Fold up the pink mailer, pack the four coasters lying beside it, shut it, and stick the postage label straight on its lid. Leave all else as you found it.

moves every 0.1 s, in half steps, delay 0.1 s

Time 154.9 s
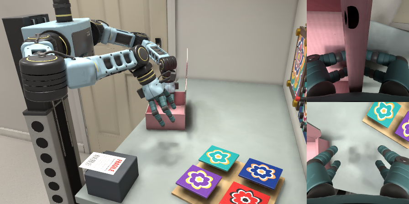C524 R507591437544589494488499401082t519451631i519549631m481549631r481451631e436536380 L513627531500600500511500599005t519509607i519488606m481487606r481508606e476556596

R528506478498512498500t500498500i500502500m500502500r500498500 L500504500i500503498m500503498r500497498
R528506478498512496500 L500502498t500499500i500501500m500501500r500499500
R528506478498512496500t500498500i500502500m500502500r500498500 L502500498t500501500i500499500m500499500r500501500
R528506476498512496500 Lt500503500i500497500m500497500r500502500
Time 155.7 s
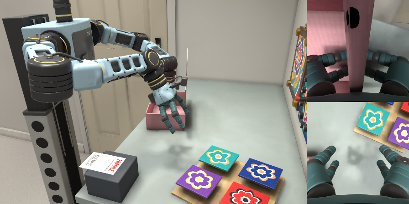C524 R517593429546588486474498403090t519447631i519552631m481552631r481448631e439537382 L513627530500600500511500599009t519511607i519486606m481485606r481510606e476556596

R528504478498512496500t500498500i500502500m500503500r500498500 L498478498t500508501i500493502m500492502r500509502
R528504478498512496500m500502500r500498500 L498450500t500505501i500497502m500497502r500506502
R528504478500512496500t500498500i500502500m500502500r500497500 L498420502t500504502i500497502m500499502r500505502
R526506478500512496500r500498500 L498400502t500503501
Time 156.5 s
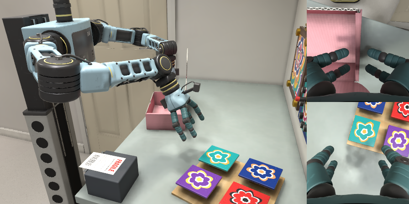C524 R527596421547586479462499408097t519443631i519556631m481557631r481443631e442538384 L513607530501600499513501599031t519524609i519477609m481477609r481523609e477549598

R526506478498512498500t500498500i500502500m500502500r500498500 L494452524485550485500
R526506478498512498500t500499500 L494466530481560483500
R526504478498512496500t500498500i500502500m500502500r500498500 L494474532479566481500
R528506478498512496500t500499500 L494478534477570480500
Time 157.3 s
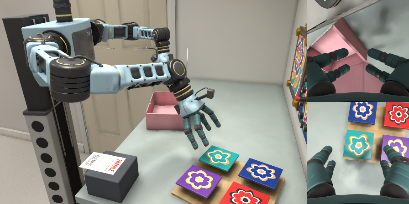C524 R537598413546584472449499414105t519439631i519561631m481561631r481439631e448540387 L512594538511596474572510569031t519524609i519476609m481477609r481523609e462544615

R526506478498510496500t500498500i500502500m500502500r500498500 L496480534477572478500r500500501
R526506478498510496500t500499500m500501500 L496480534477572478500
R526506476500512496500t500499500m500502500r500498500e519500515 L496480534476572476500
R528506476500512496500i500501500m500501500e521500517 L496482534476572476500
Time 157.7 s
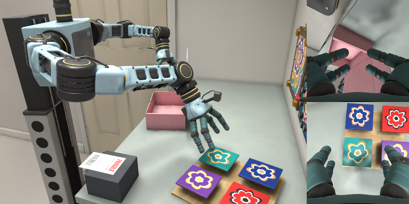C524 R541599409546583468444499417110t519437631i519563631m481563631r481437631e450541389 L512590544508590457594507532030t519523609i519477609m481477609r481524609e452541621

R526506478498512496500e519502517 L498482530477568478500
R519504485e513504513 L496488522485550485500
Re509504509 L497492510491528491500
L498496504
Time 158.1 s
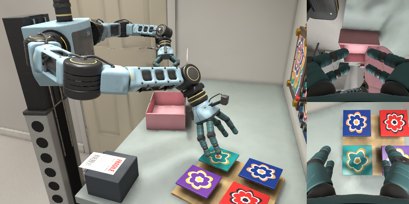C524 R546600406545582465438500421111t519436631i519564631m481564631r481436631e453541392 L511588549500583444600497494030t519523609i519477609m481477609r481523610e449540623

hold
hold
hold
Lt500502502i500498502m500498502r500502502
Lt500511512i500489512m500489512r500511512
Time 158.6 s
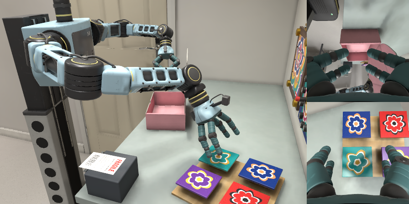C524 R547600405545582464438500422112t519436631i519564631m481564631r481436631e454541392 L511587549498582442599495490030t519523609i519477609m481477609r481524610e448540623

Lt500524520i500474521m500474521r500526520
Lt500536518i500466519m500466519r500534519
Lt500530510i500469511m500469511r500531511
Li500482504m500482504r500517504
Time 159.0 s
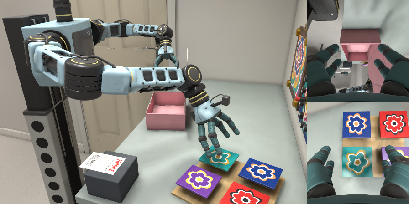C524 R547600405545582464438500422112t519436631i519564631m481564631r481436631e454541392 L511587549498582442599495490089t519554631i519449630m481449630r481551630e448540623

Lt500507500i500491500m500491500r500509500
Li500495499m500495499r500505499
hold
Li500498500
Rt500499500 Lm500499500
Rt500498500i500501500m500501500r500499500
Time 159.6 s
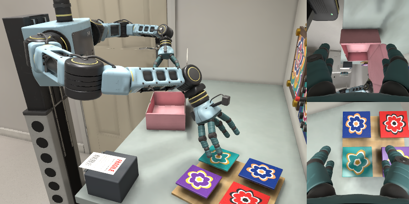C524 R547600405545582464438500422112t519436631i519564631m481564631r481436631e454541392 L511587549498582442599495490112t519566631i519434631m481434631r481566631e448540623

Rt500498500i500502500m500502500r500498500
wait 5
R502520500t500503501i500495502m500495502r500505502
R506540500t500507502i500489503m500489503r500510503
R506554498t500502501i500496501m500496501r500503501
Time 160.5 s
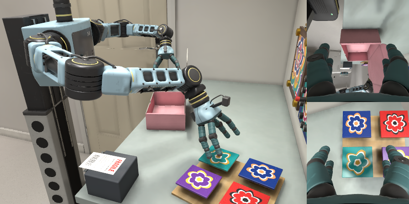C524 R547602405545582464438500422112t519436631i519564632m481564632r481436632e454541392 L511587549498582442599495490112t519566631i519434631m481434631r481566631e448540623

R504552498t500504501i500493502m500493502r500507502
R500544500t500499499i500501499m500501499r500499499
R498534500t500504501i500495501m500495501r500506501
R496522500t500497499i500505498m500505498r500495498
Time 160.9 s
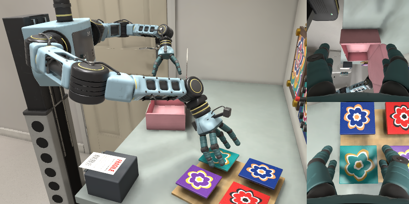C524 R548610405545582464438500422103t519439632i519558633m481558633r481441633e455545395 L511587549498582442599495490112t519566631i519434631m481434631r481566631e448540623

Rt500498499r500496498
Rr500495498
Rt500502499i500499499m500499499r500501499
Rt500503501i500495501m500495501r500505501
Rt500502500i500498500m500498500r500502500
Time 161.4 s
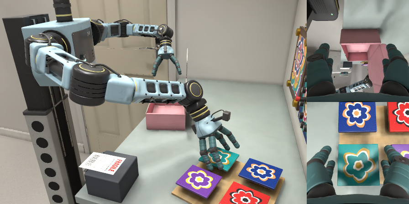C524 R548613405545582464438500422108t519438631i519562631m481562631r481438631e455546395 L511587549498582442599495490112t519566631i519434631m481434631r481566631e448540623

Rt500504501i500494501m500494501r500506501
Rt500503499i500497499m500497499r500503499
Rt500500499i500499500m500499500r500501500
Rt500504501i500493501m500493501r500507501
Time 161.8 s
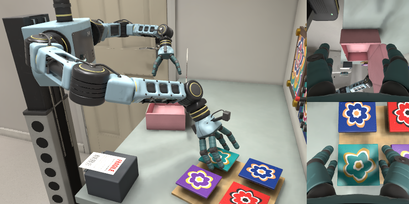C524 R548613405545582464438500422097t519443631i519556632m481556632r481444632e455546395 L511587549498582442599495490112t519566631i519434631m481434631r481566631e448540623

Rt500511502i500485502m500484502r500515502
Rt500509501i500488501m500487501r500513501
Rt500508500i500488500m500485501r500515501
Rt500505500i500492500m500484501r500516501
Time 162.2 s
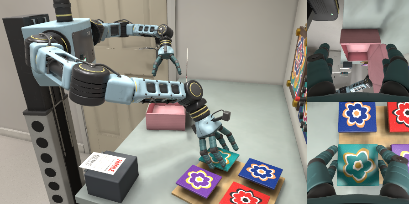C524 R548613405545582464438500422077t519452633i519545633m481553632r481447632e455546395 L511587549498582442599495490112t519566631i519434631m481434631r481566631e448540623

Rt500502500i500495500m500485501r500515501
Rt500496498i500505498m500502499r500498499
Rt500499499i500501498m500496500r500504500
Rt500504499i500494498m500489501r500511501
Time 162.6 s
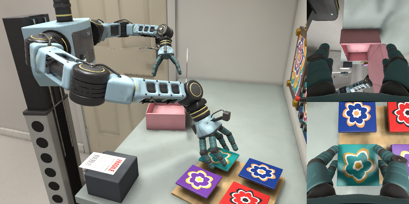C524 R548613405545582464438500422073t519453632i519541632m481554632r481446632e455546395 L511587549498582442599495490112t519566631i519434631m481434631r481566631e448540623

Rt500509501i500487499m500483502r500517502
Rt500508500i500488499m500482501r500518501
Rt500497499i500511500m500493499r500507499
Rt500494499m500491499r500509499
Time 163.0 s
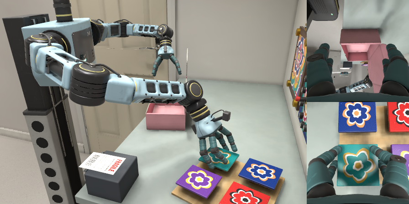C524 R548613405545582464438500422055t519460632i519531631m481553632r481447632e455546395 L511587549498582442599495490112t519566631i519434631m481434631r481566631e448540623

Ri500514500m500490499r500510499
Rm500488500r500512500
Rm500487500r500513500
Rm500486501r500514501
Rm500485501r500516501
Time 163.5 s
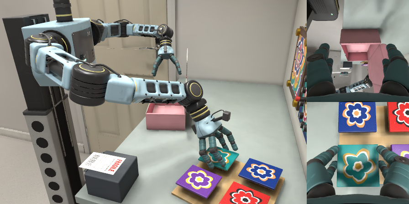C524 R548613405545582464438500422076t519454631i519546631m481553630r481447630e455546395 L511587549498582442599495490112t519566631i519434631m481434631r481566631e448540623

Rm500483501r500517501
R498486500m500482501r500518501
R496464502m500481501r500519501
R489438507m500479501r500521501
R477420516m500478501r500522501
R460412527502498502500m500477501r500523501
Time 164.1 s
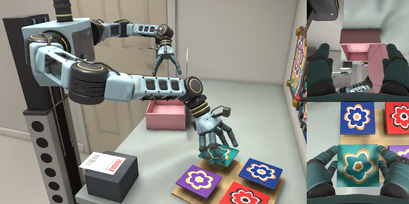C524 R548608406545582464438500422076t519454631i519546631m481553630r481447630e455544394 L512587549498582442599495490112t519566631i519434631m481434631r481566631e448540623

R445412540502494502500m500476501r500524501
R428424553502484504500m500475501r500526501
R409446566503472508500m500473501r500527501e456474465
R395466575503460510500m500472500r500528500e448476462
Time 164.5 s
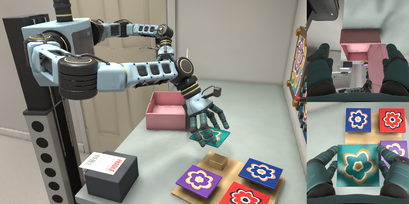C524 R540594412546582466441500419076t519454631i519546631m481553630r481447630e450539389 L511587549498582442599495490112t519566631i519434631m481434631r481566631e448540623

R386484584505452512500m500471500r500529500
R385494590505450514500m500470500r500530500
R395498599505454514500m500469499r500531499
R412500608505460510500m500467499r500532499
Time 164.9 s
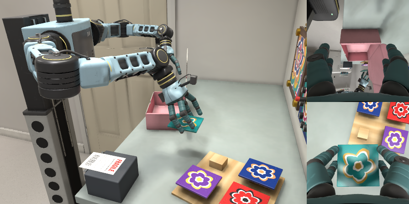C524 R522590425548585480462499407076t519454631i519546631m481553630r481448630e441536383 L511587549498582442599495490112t519566631i519434631m481434631r481566631e448541623

R434500620504468506500m500466499r500533499
R457500631504476502500m500465498r500534498
R478500641502486500500m500464498r500536498
R496500644500492496500m500463497r500537497e604504585
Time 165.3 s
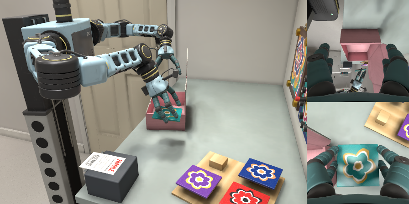C524 R510590444548587490481499402076t519454631i519546631m481552631r481448631e444537385 L511587549498582442599495490112t519566631i519434631m481434631r481566631e449541623

R506498645500498494500m500462497r500538497e605502600
R510498639501498492500m500461496r500539496e595502607
R511500631501500492500m500460496r500540496
R514502621501500492500m500459496r500541496
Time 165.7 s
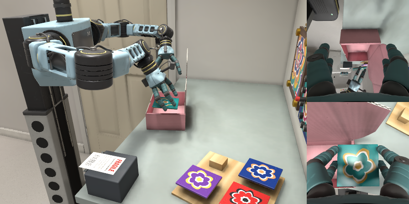C524 R511590468550586492484500401076t519454631i519546631m481552631r481448631e461537400 L512587549498582442599495490112t519566631i519434631m481434631r481566631e449540623

R516502613501500492500m500458495r500542495
R517502607501498490500m500457495r500543495
R519502604499498490500m500456494r500544494
R514502585m500455494
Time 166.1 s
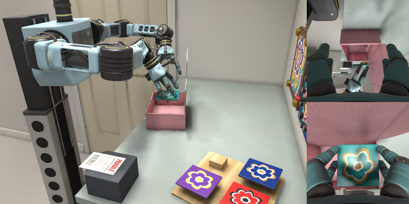C524 R514590488554584491484500401076t519454631i519546631m481552631r481448631e471538418 L511587549498582442599495490112t519566631i519434631m481434631r481566631e448540623

R508500553r500545494
Rm500454493r500546493
R498498502502500498500
Rm500453493r500547493
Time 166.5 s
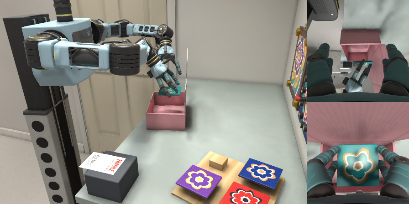C524 R516591500556582490484499401076t519454631i519546631m481552631r481448631e475539429 L511587549498582442599495490112t519566631i519434631m481434631r481566631e448540623

hold
Rr500548493
R498504500
R498524498
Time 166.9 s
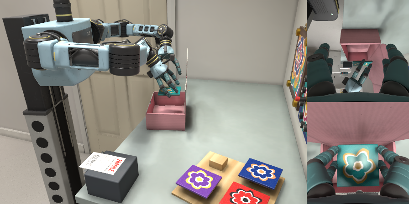C524 R516591499557582491484500401076t519454631i519546631m481552631r481448631e475539429 L511587549498582442599495490112t519566631i519434631m481434631r481566631e448540623

R496548498m500452493
R496568498
R496578498
R496582500
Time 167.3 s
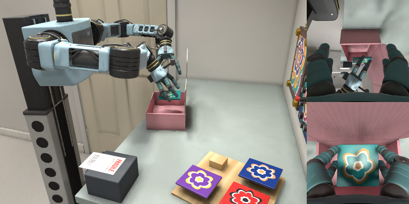C524 R516597499557582491484500401076t519454631i519546631m481552631r481448631e474542429 L511587549498582442599495490112t519566631i519434631m481434631r481566631e448540623

R496582498
R496576498
R496566498
R496552498
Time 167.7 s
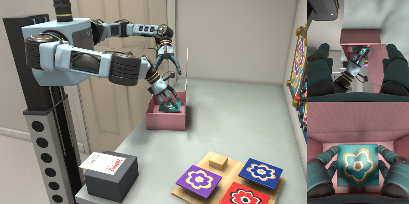C524 R516611499557582491484500401076t519454631i519546631m481552631r481448631e474549431 L511587549498582442599495490112t519566631i519434631m481434631r481566631e448540623

R498538498t500496500i500503500m500455495r500545495
R496522498
Rt500494500i500506500m500457496r500543496
Rm500458496
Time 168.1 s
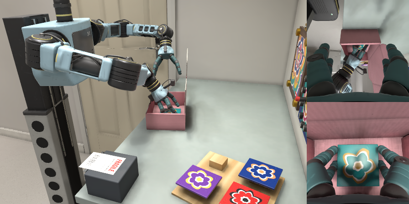C524 R516619499557582491484500401081t519451631i519548631m481552631r481448631e473552432 L511587549498582442599495490112t519566631i519434631m481434631r481566631e448540623

Rr500542497
Rm500458497
Rt500497500i500504500m500461499r500539499
hold
Rm500462499r500538499
hold
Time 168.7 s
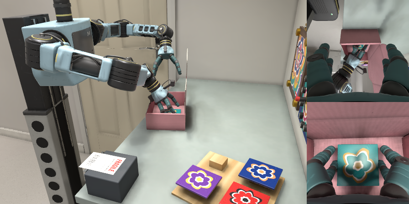C524 R516619499557582491484500401094t519445631i519555631m481552632r481448632e473552432 L511587549498582442599495490112t519566631i519434631m481434631r481566631e448540623

Rt500496500i500504500m500466500r500534500
Rm500467501r500533501
Rm500468501r500532501
Rm500469501r500531501
Rt500497500i500503500m500474502r500527502
Rm500475503r500525503
Rm500477503r500523503
Rm500479502r500521502
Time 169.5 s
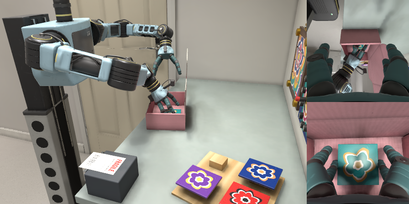C524 R516619499557582491484500401107t519438631i519561631m481553634r481447634e473552432 L511587549498582442599495490112t519566631i519434631m481434631r481566631e449540623

Rt500497500i500503500m500484503r500516503
Rm500486503r500514503
Rm500488503r500512503
Rm500491502r500510502
Rm500493502r500507502
Rm500495501r500505501
Rm500497501r500503501
Rm500499500r500501500
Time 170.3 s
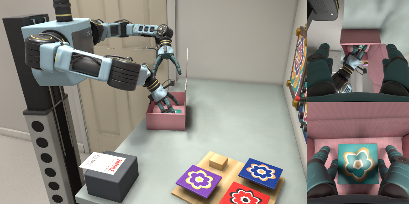C524 R516619499557582491484500401112t519435631i519565631m481554635r481446635e473552432 L511587549498582442599495490112t519566631i519434631m481434631r481566631e449540623

Rm500501499r500499499
Rm500503499r500497499
Rm500505498r500496498
Rm500507498r500494498
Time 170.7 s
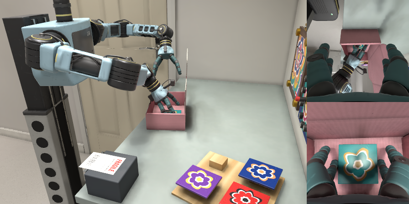C524 R516619499557582491484500401112t519435631i519565631m481555634r481445634e473552432 L511587549498582442599495490112t519566631i519434631m481434631r481566631e449540623

Rm500508498r500493498
Rt500499500i500501500m500508498r500492498
Rr500493498
Rr500496499
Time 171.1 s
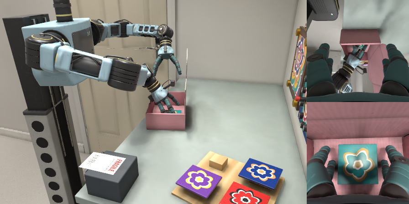C524 R516619499557582491484500401112t519435631i519565631m481563632r481438632e473552432 L511587549498582442599495490112t519566631i519434631m481434631r481566631e449540623

hold
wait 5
R498500496
hold
hold
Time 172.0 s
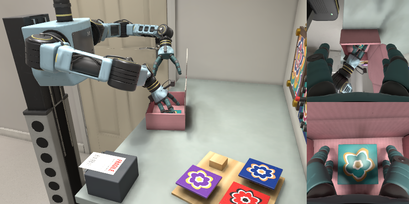C524 R516619499557582491484500401112t519434631i519566631m481566632r481434631e473552432 L511587549498582442599495490112t519566631i519434631m481434631r481566631e448540623

R498498498
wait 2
R498474500t500503501i500496501m500497501r500504501
R498446500t500507502i500490503m500491503r500510503
R498412500t500503501i500496501m500496501r500504501
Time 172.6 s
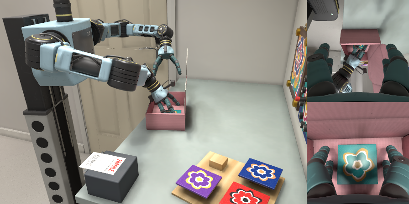C524 R516618499557582491484500401112t519435631i519565631m481565632r481434631e473552431 L511587549498582442599495490112t519566631i519434631m481434631r481566631e448540623

R498394498t500506501i500491502m500491502r500509502
R497384492t500499499i500501499m500502499r500499499
R495390480t500497499i500505498m500504498r500496498
R489410455500502504500
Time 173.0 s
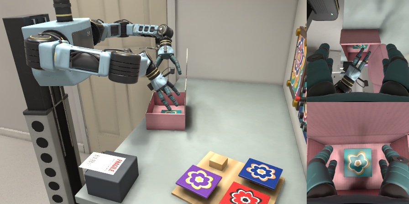C524 R516603499557582491485500401101t519441632i519557633m481558634r481442633e474545429 L511587549498582442599495490112t519566631i519434631m481434631r481566631e448540623

R483436425500502506500
R477464392501500508500
R473484368501500510500
R474496354501500510500
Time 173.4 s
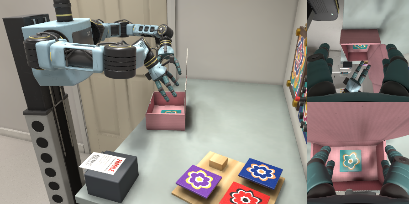C524 R514590489555583492484500401111t519436631i519563631m481563632r481437631e471538418 L511587549498582442599495490112t519566631i519434631m481434631r481566631e448540623

R474500350501502510500
R478500348499502510500
R480502348499502510500
R486504349499504508500
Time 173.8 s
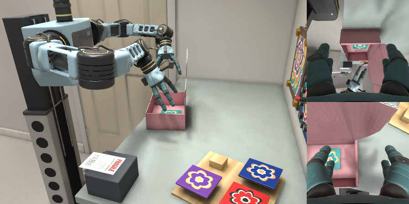C524 R510590465550586493484501401111t519436631i519564631m481563632r481437631e458537396 L511587549498582442599495490112t519566631i519434631m481434631r481566631e448540623

R492506349500508506500
R502508352500512502500
R514512355498518500500
R524518357496524498500
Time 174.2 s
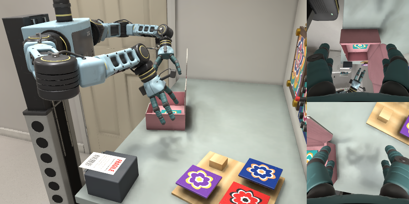C524 R509590440547588491481500402111t519436631i519564631m481563632r481437631e439537382 L511587549498582442599495490112t519566631i519434631m481434631r481566631e448540623

R534520360496530494500
R540522360495536492500e469496488
R544524361495538492500e482502495
R546524361495538490500e492502497
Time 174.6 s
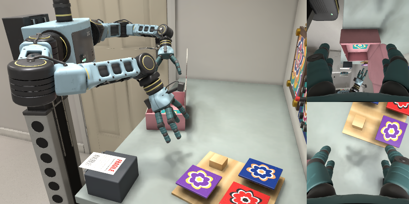C524 R514594416547587483466500406111t519436631i519564631m481563632r481437631e429537378 L511587549498582442599495490112t519566631i519434631m481434631r481566631e448540623

R546526361495538490500
R548526363495538490500
R545524371495536490500
R530516408495526492500
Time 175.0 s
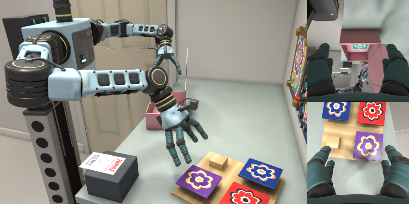C524 R522598393546584471447500415111t519436631i519564631m481563632r481437631e428538377 L511587549498582442599495490112t519566631i519434631m481434631r481566631e448541623

R515508451
R505502484498506498500
hold
hold
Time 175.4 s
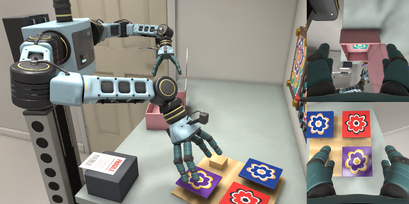C524 R526600380545582464438500422111t519436631i519564631m481563632r481437631e430539378 L511587549498582442599495490112t519566631i519434631m481434631r481566631e448541623

hold
R502520500
R506540498
R508552499
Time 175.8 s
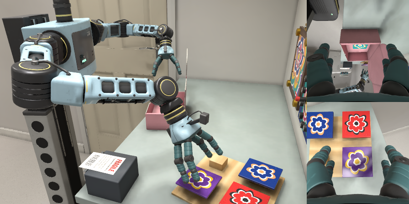C524 R527601381545582464437500422111t519436631i519564631m481563632r481437631e431539378 L511587549498582442599495490112t519566631i519434631m481434631r481566631e448541623

R506552500i500499500r500501500
R502544500t500504501i500493502m500494502r500506502
R498536500t500500499i500499500m500501500r500501500
R498522502t500503501i500495502m500495502r500505502
